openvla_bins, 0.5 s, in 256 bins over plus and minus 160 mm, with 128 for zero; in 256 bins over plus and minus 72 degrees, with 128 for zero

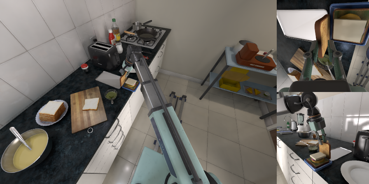R -104 -140 806, -35 45 82, 83 55 5, 22. Base. Camera 669, 0 -62 -78

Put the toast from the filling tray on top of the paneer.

128 129 129 130 125 130 59 128 128 128
